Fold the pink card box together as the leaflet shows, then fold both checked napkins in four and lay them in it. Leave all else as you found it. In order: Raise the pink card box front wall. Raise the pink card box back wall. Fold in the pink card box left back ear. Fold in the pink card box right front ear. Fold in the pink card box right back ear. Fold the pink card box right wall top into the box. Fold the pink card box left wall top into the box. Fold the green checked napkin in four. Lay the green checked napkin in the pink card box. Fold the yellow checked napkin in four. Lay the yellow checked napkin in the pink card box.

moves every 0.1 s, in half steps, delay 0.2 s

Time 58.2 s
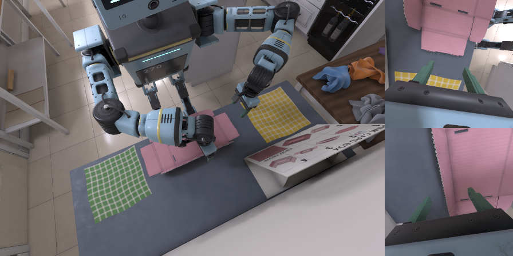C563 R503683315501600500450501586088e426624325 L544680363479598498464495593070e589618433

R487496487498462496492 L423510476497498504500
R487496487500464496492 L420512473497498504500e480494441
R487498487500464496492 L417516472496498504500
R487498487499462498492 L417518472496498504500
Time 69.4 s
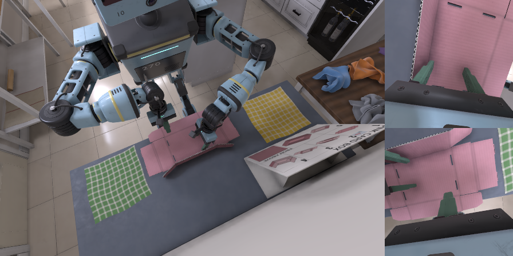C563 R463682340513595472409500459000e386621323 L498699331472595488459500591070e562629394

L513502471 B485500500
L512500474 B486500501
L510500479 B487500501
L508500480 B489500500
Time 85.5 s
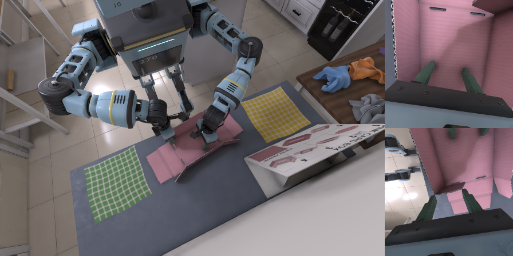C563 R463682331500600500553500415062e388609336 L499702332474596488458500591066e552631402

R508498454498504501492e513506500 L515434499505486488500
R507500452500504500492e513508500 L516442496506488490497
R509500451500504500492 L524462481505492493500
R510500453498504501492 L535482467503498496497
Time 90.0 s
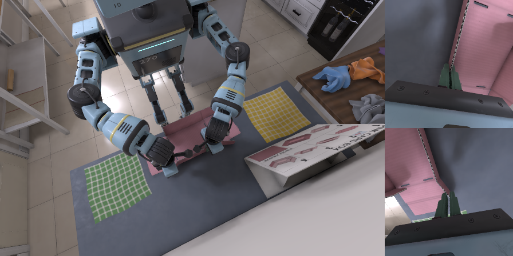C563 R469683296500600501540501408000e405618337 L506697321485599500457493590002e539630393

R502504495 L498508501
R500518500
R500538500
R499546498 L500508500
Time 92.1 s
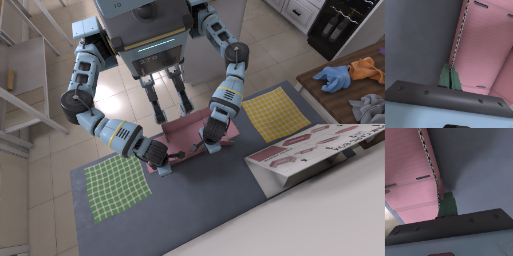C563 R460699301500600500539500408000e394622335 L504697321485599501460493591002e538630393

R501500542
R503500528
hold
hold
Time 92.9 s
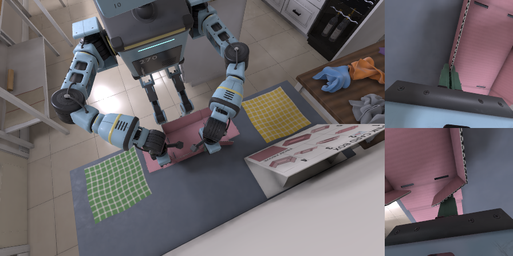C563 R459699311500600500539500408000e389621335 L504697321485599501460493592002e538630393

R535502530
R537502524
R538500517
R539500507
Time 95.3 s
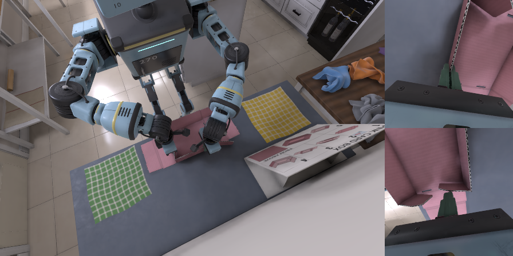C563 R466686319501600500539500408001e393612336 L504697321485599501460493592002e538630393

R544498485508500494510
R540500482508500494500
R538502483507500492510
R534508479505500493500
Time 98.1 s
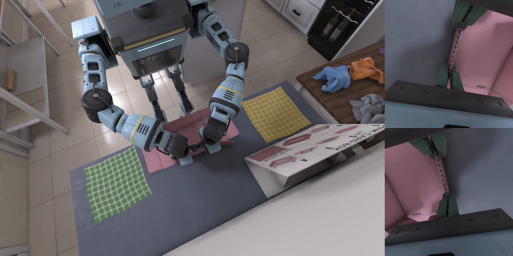C563 R484696312510599512540507408002e411626338 L504697322485599501460493591015e538630393

R500504500 L504472500
R500506500 L509454500e508472503
L511446499e505462502
L513450498502500499492e502468504
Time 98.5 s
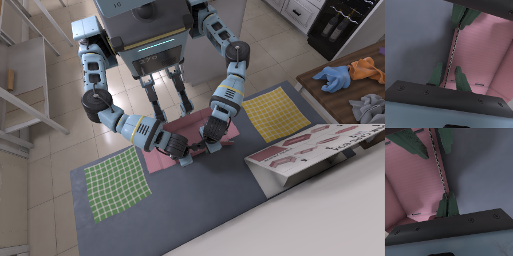C563 R484696312510599512540507408002e411626338 L505693322485599501460493591030e539629393

L528464493500500496500
L544482489501500493489
L553492489500500491500
L553496489499502489494
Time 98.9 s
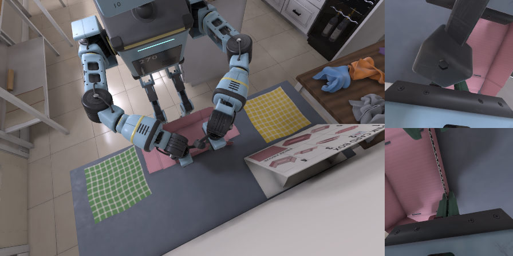C563 R484696312510599512540507408002e411626338 L510684321487599501460494591016e540623394

L553500494499502489500
L552504497499500489492
L551508499499500489500
L547516501500500491500
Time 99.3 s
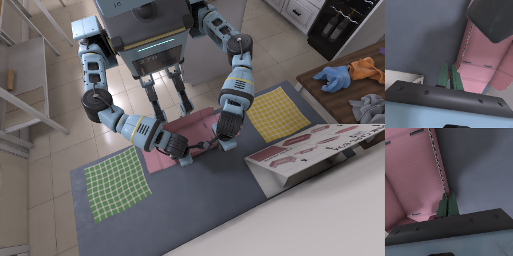C563 R484696312510599512540507408002e411626338 L520683319493600500461497592008e540622394

L528536502
L510556502501500497500e499524498
L500566500e494530496
L499562498e492532497
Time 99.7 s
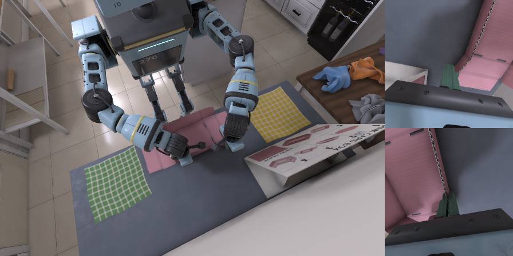C563 R484696312510599512540507408002e411626338 L529689319499600500460499592000e542624395

L500538500e496516500
L500514500e498502501
Le501500502
hold
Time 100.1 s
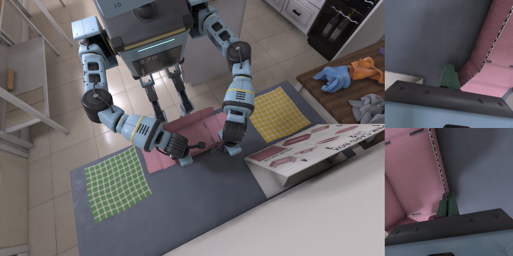C563 R484696312510599512540507408002e411626338 L529699319500600500460500592000e540630394

L501500502
L507500514
L513502531
L512502541
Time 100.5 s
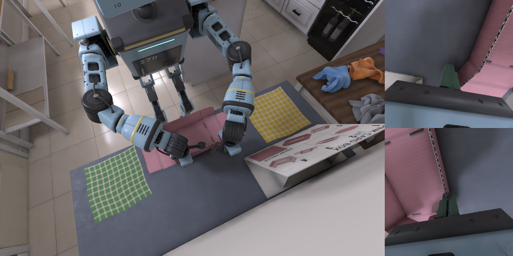C563 R484696312510599512540507408002e411626338 L529699320500600500460500592000e541630394

L505500542
L499500538500500500500
L493500535
L487500533
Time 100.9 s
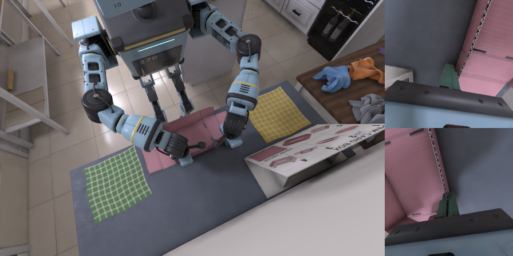C563 R484696312510599512540507408002e411626338 L531700329500600500460500592000e550628400

L481500534
L473502531e512486512
R500506500500502500500 L465502529
L457500521
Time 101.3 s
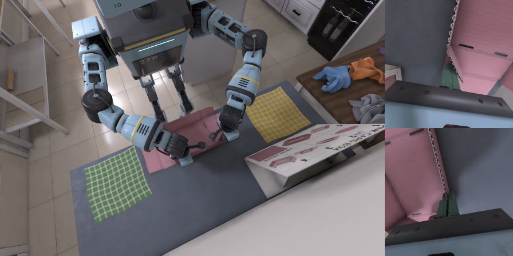C563 R484696312510599512540507409002e411626338 L528700336500600500460500592000e556626405

L453500512
L450500503
L453500495
L458500487
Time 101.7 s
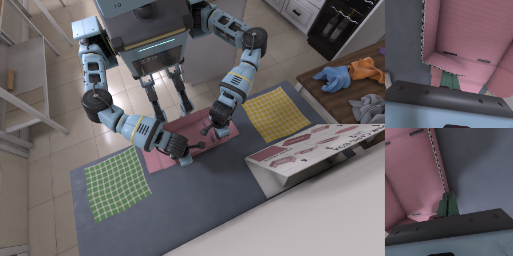C563 R484696312510599512540507408002e410626338 L518700340500600500460500592000e556624405

L464500482
L468500476e469500478
L471502472e466500477
L478500469
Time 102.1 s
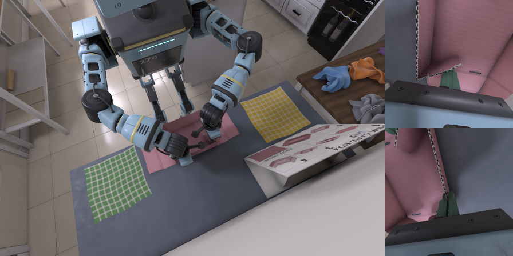C563 R484696312510599512539507408002e411626338 L510700337500600500460500592000e551625401

L484500468
L492500470
L495502476
L497500486
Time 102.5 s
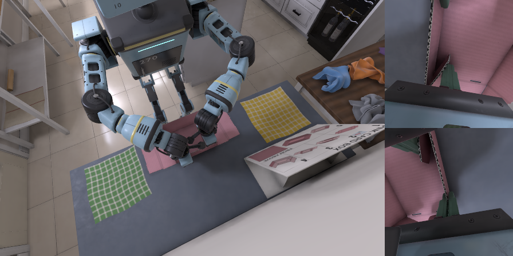C563 R484696312510599512539507408002e410626338 L505700331500600501460499592000e543626396

hold
hold
L505496515
L510492533
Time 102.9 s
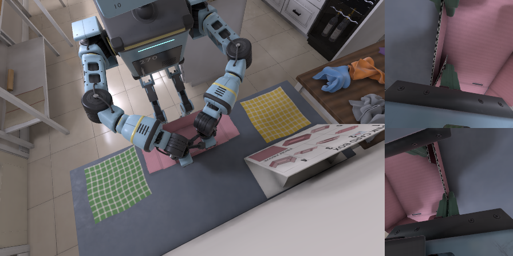C563 R484696312510599512539507408002e410626338 L505700328500600501460499592000e540627394

L520486539
L528480538
L531470531e540474531
R500506500500500500515 L531460522e531470527
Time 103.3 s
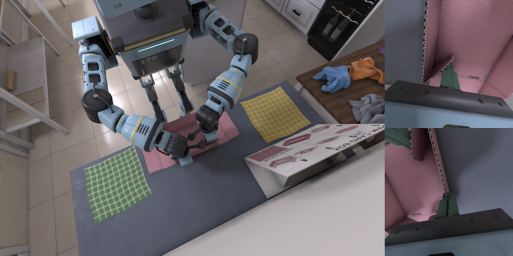C563 R484696312510599512539507408002e410626338 L508697335500600500460500592000e546624398

R500504500 L522448513e521470521
R500502500500500500529 L513442507e512468514
R500496500 L504456521e512470514
R500490500 L497476535e520480522
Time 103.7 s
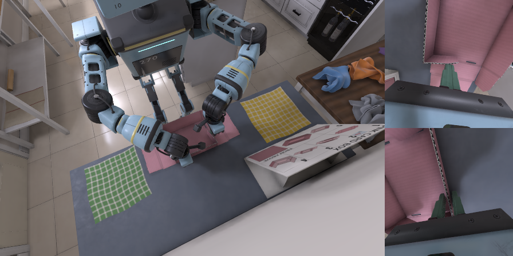C563 R484697312510599512539507408024e411627338 L513688340500600500460500592000e554618403

R498474501 L495492545e525490523
R498452496 L495490543
R496444496 L493492544
R493446499 L491494545
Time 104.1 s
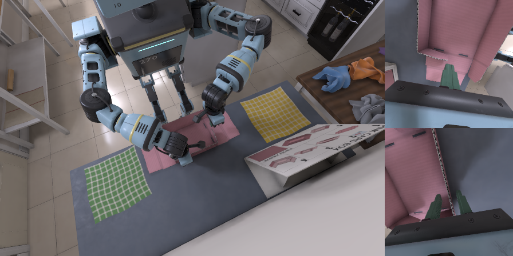C563 R484692312510599512539507408035e410625338 L513682347500600500460500592000e557614408

R486464521495500498504e464462495 L491496545
R479480548488500495500 L488498544
R472488561486500494500 L486498545
R473490563487500493500 L485500546e514488520
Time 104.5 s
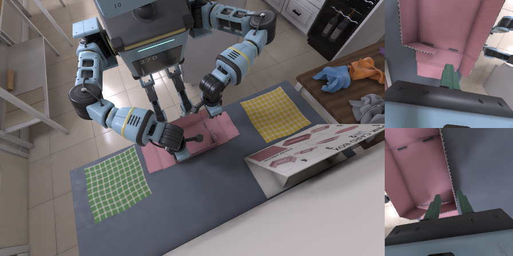C563 R482683315511599508539503408039e406618337 L511681357500600500460500592000e562612412

R474496560488500495500 L486502545
R474498560487500495500e463470503 L485504546
R476498559487500495504e469470504 L482506545
R476500559488498495503e473476504 L480508546
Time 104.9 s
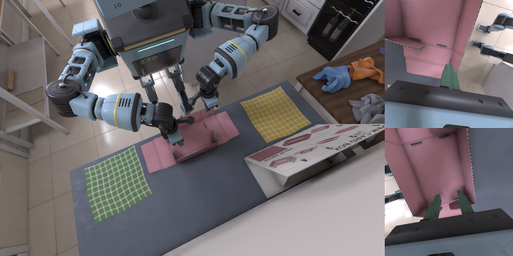C563 R476681329516599497539491408039e393611336 L508681367500600500460500592000e565610416

R476504559487500493500e476476505 L481510547
R477504556486500494500 L481510543
R477508556487500495500 L488508526
R478512555487500495503
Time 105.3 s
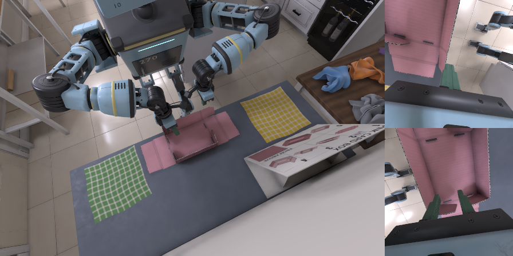C563 R471681341521597487538479410042e387605337 L504683377500600500460500592000e566610418

R480512555486500494500 L500500500
R480516550488500495500
R492532524492500497500
R508550498 L500500500
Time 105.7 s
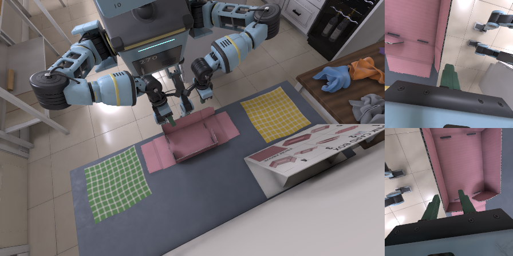C563 R466684353525594476537468413045e387603338 L503684379500600500460500592000e566610419

R515556486e526532494
R515552486
R509530491 L500500500498500501500
hold
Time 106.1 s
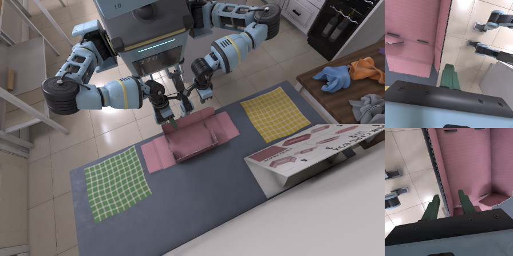C563 R468694353526593474537466414045e391608337 L503684379500600501460499592000e566611419

R500500500
hold
R500500500500500500485
hold
R499500498500500500475
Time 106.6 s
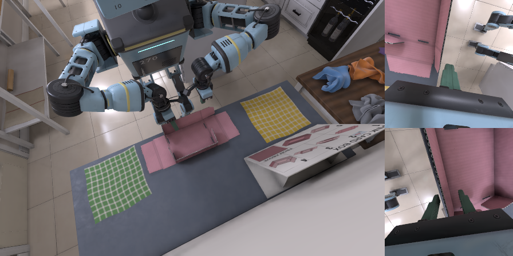C563 R468697353526593474537466414045e393611336 L503684379500600500460500592000e567611419

R498500496
R498500496500500500484
hold
R497502499 L500502500
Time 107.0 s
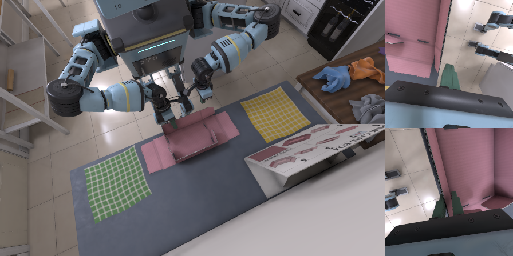C563 R468697352526593474537466414014e392611336 L503684379500600500460500592000e567611419

L500514500
R497502499503500501500 L502530499
R500502496514500506500 L503536496
R502500495529500513500 L501536497e498516492
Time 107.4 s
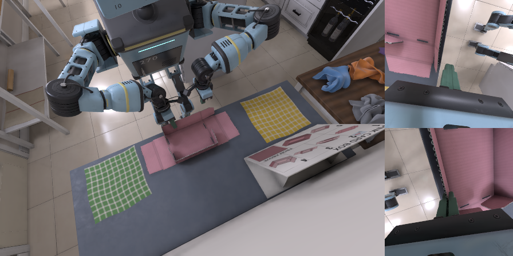C563 R468696352526593474537465414002e392611336 L503685379500600500460500592000e567612419

R503502492534500514500 L501536497e499512494
R504502491531500513500 L502536499
R504504494520500508500 L502536499
R501508497 L501532497
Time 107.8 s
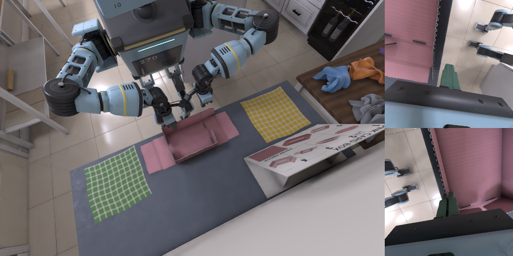C563 R468696351519598491539484409002e391610336 L503693379500600500460500592000e566615417

L502520499
hold
hold
hold
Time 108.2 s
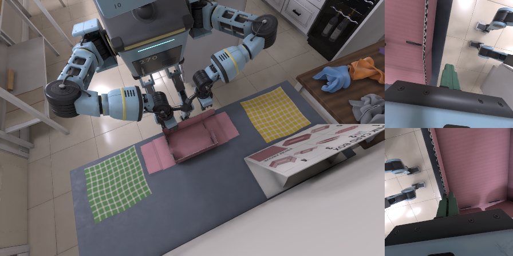C563 R468696350515599499540493408002e391612336 L503699379500600500460500592000e566619416

L521500488
L542502477
L544502471
L533502468
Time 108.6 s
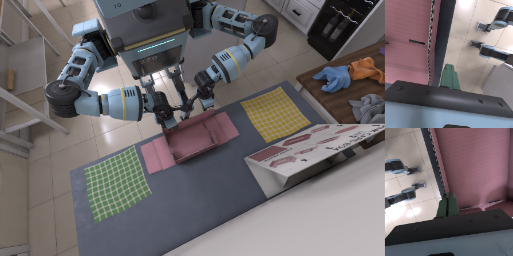C563 R468696350515599499540493408002e391612336 L507699377500600500460500592000e567619417

L523500466e496496496
L519500466
L513500462
L507502461
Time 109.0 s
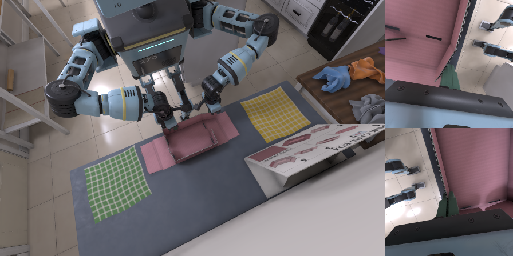C563 R469696350515599499539493408002e391611336 L513700370500600500460500592000e568620419

L498500456
L489500456
L481500458
L474500461
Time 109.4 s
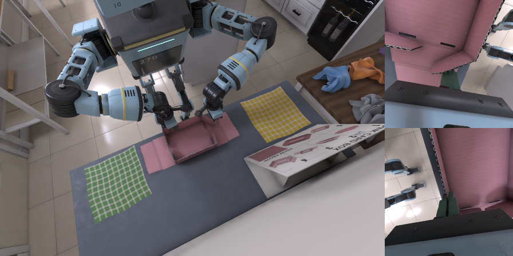C563 R469696350515599499539493408002e391611336 L514700361500600500460500592000e566620415

L471500468
L467500474e470498470
L466500481e471498472
L464500487e472496476
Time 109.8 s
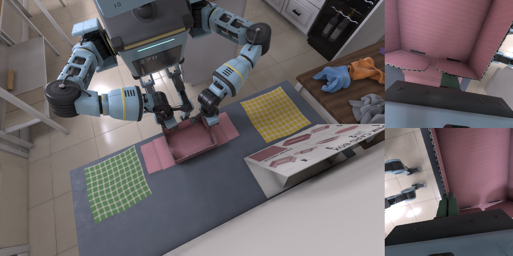C563 R469696350515599499539493408002e391611336 L508700354500600500460500592000e559622408

L462500492500500500500e477500480
L463500498
R501508502502500499500 L465500506
L467498510
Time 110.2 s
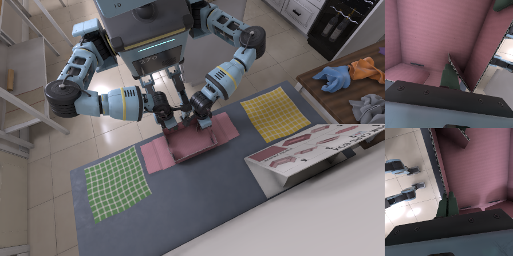C563 R469696350515599499539493408002e391612336 L500700351500600500460500592000e554621403

L474500511
L481502512
L490502507
hold
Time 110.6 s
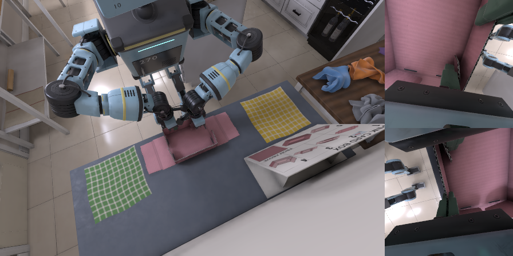C563 R469696350515599499539493408002e391612336 L494700353500600500460500592000e551621401

hold
L504500498
L515496490
L530492485
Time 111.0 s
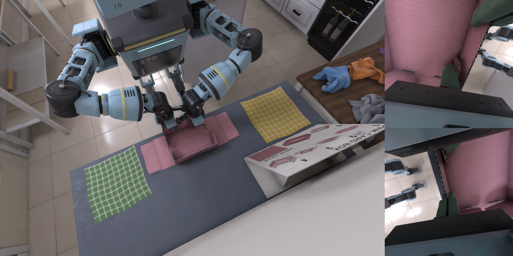C563 R469696350515599499539493408002e391612336 L493700354500600500460500592000e550622400

L542486486
L547478492
L546470502e525480523
L539460507e523472524
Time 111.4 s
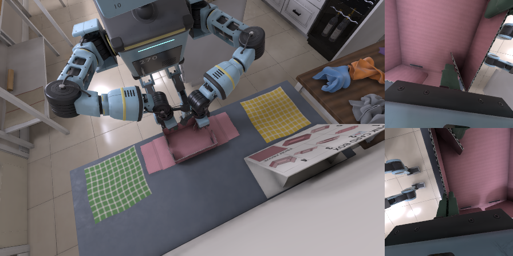C563 R469696350515599499539493408002e391612336 L499698352500600500460500592000e553621402

L524448508e517468521
L516442505500498500500e513470518
L524460508503486505500e521482523
L537484511505474511500
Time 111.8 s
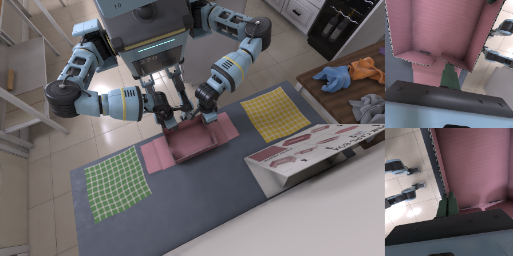C563 R469696350515599499539493408002e391612336 L507687353500600500460500592000e558616408

L546496513506470513500
L546498513506470513500
L544500512506470513500
L544502512504470513500
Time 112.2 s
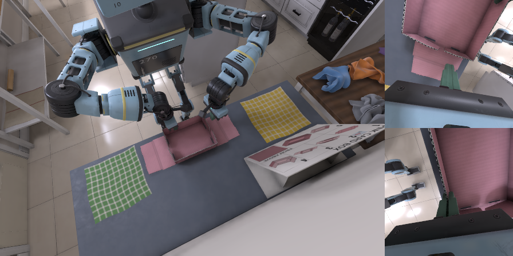C563 R469696350515599499539493408002e391611336 L515683355492600502444494583000e564614414

L544502512504470512500
L541502511505470511500
L540504509506470513500e521504532
L538508510504470513500
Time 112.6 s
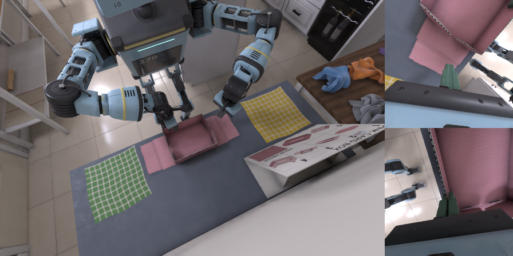C563 R469696350515599499539493408002e391611336 L525683358482598503428485567000e571617422

L538508508504468513500
L537510506506468513500
L535512507505470511500
L530514507504470512500
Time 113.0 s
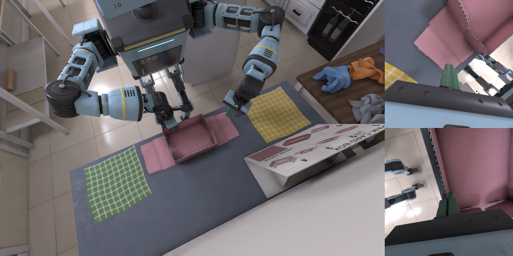C563 R469696350515599499539493408002e391612336 L533685360471596501416474548000e575619430

R498506501503500496500 L530514505504470513500
R498504501502500495500 L528514506504470513500
R498502501504500494500 L524516504504470513500
R498500501505500493500 L522518505505470511500
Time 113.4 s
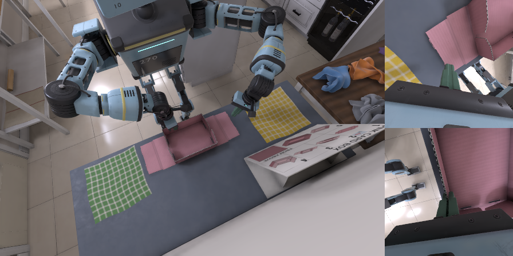C563 R468696350516599499539493408002e391612336 L540688361463593497410464526000e578623436

R498500501504500491500 L520518504505470511500e507510519
R498500501503500492500 L517518503504470513500e506508517
R498500501504500494500 L512520501504470513500
R498498501504500494500 L512522501504470513500
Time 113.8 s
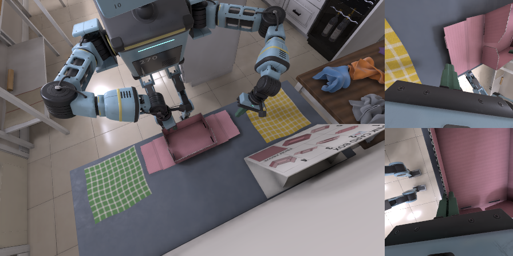C563 R468695350520598501539493408002e387612336 L545691362455589491410456504000e580626441

L507522501504470512500
L504524500505468511500
L499524498506470513500
L496524496504472512500
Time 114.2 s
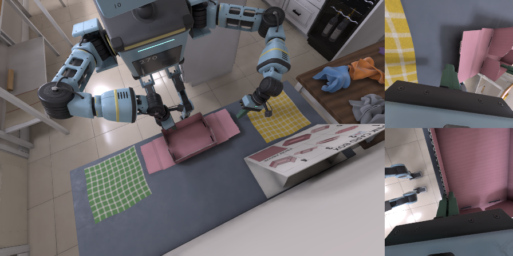C563 R468695350523597502539493408002e385613335 L547696362450585483417447482000e582629445

L490518494502482508500
L483512493
L479508490
L477506489e496494482
